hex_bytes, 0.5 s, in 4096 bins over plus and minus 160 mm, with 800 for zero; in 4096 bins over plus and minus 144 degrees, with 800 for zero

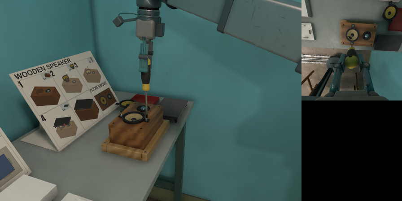R -18 172 669, -8 100 2, 27 0 96, 32. Base. Camera 466, -1 40 92, 100 1 0

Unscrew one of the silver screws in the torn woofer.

8067F68007B8801B86C22800800800
